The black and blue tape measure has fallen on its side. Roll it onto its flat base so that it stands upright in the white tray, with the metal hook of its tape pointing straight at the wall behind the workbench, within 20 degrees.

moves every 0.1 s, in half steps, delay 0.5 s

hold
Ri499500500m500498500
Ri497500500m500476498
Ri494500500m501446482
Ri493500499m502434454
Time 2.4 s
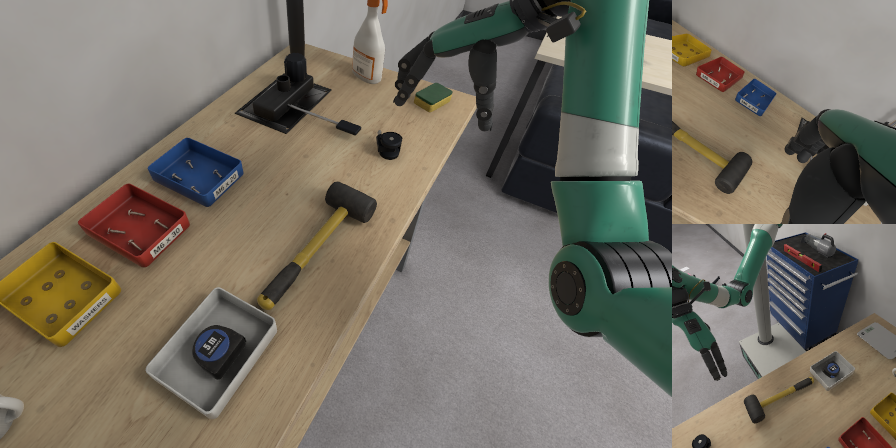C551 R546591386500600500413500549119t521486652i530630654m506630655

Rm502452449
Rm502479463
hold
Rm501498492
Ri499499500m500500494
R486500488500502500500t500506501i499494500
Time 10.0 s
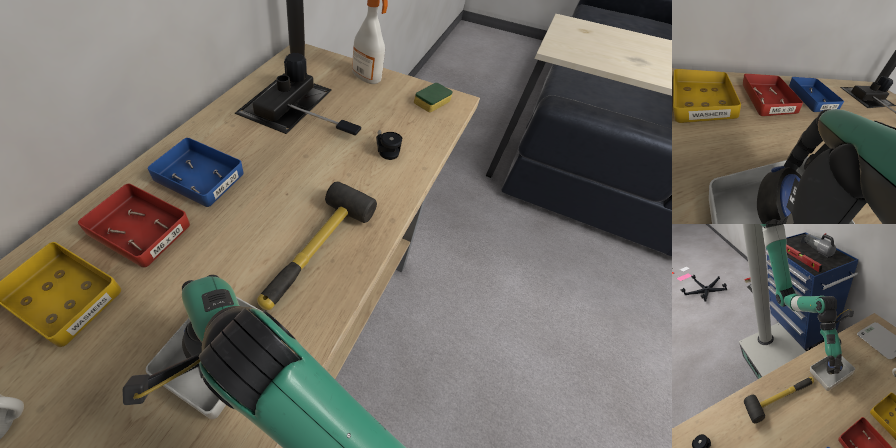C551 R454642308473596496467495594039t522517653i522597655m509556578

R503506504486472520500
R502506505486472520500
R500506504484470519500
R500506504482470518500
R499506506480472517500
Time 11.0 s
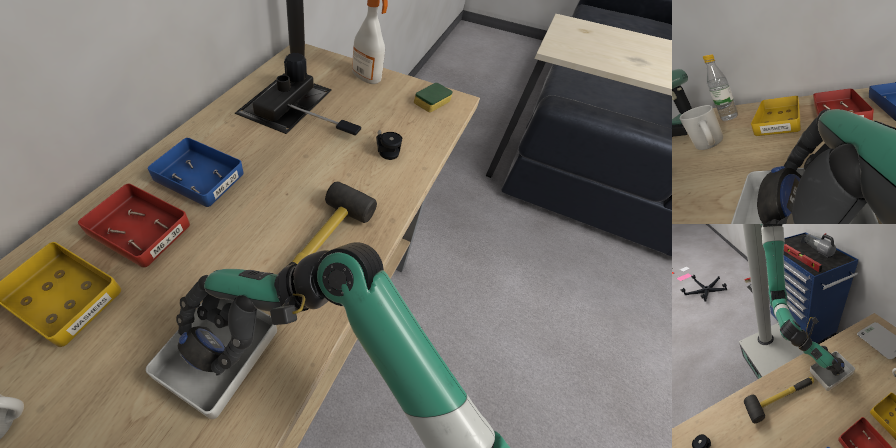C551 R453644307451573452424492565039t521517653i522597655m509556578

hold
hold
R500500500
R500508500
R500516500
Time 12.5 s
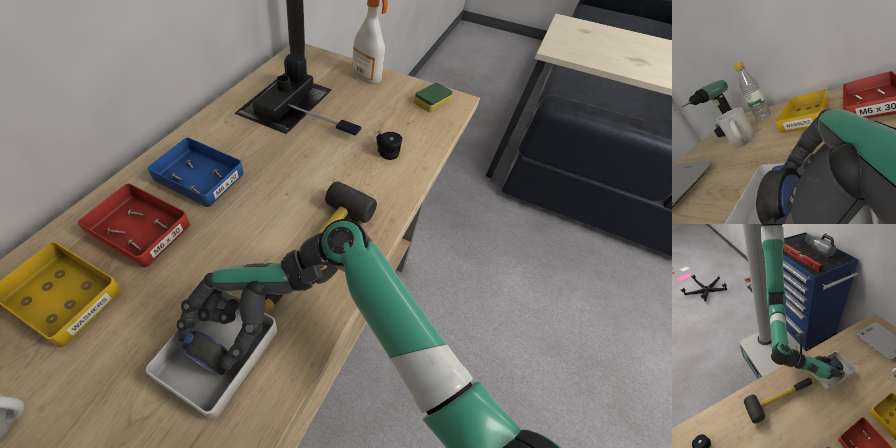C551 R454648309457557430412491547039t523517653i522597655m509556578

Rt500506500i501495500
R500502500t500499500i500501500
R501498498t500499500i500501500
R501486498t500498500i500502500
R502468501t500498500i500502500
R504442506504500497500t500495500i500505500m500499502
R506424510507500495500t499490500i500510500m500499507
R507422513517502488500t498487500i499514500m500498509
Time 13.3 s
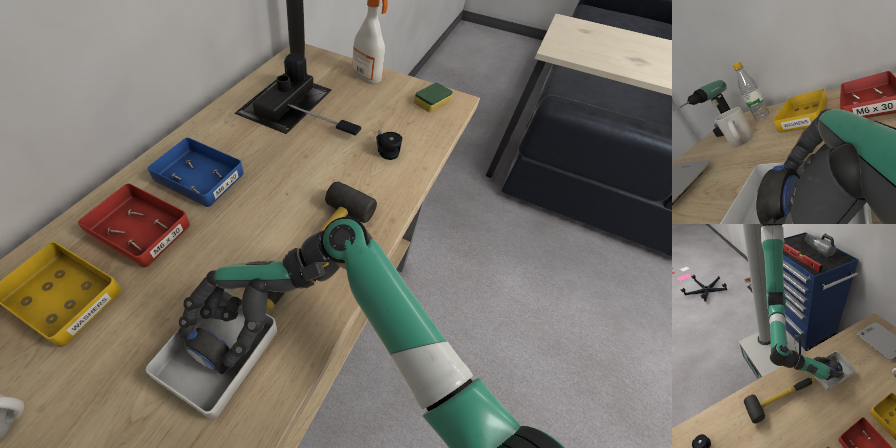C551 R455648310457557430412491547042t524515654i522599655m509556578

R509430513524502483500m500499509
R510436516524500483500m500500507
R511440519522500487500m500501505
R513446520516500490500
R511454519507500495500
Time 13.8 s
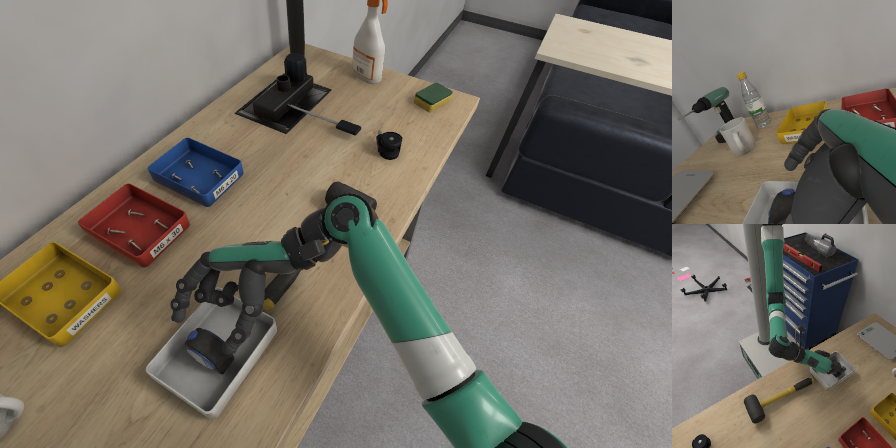C551 R456634311459562433412492547053t523508654i522607655m509554583

R507476513
R503492504
hold
R500500500
hold
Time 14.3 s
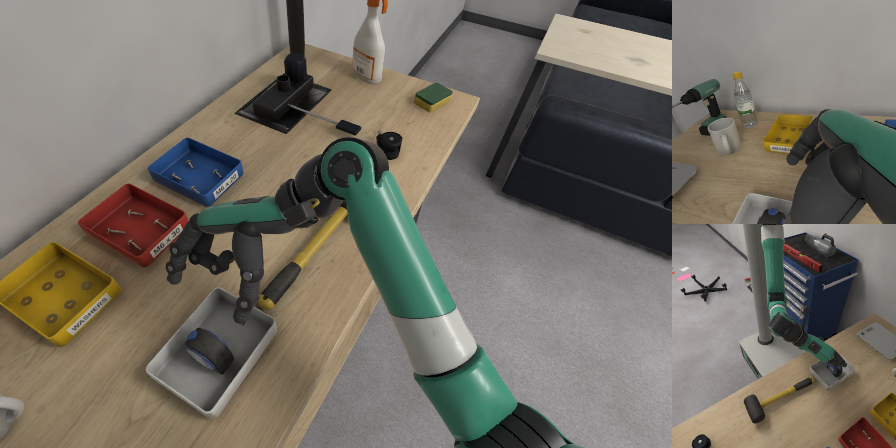C551 R459618317466579448412494548065t521500653i521616655m509554592

hold
hold
hold
hold
hold
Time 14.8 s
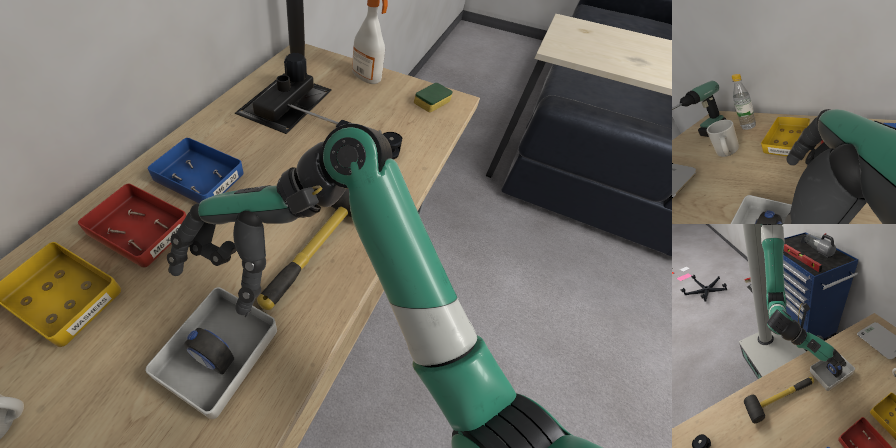C551 R460617318467579448412494547065t521500653i521616655m509554592

hold
hold
hold
hold
hold
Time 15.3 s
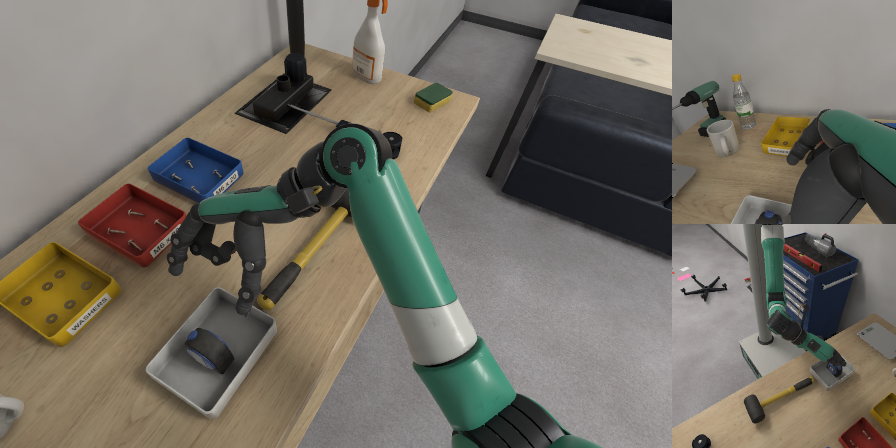C551 R460617318467579448412494547065t521500653i521616655m509554592

done
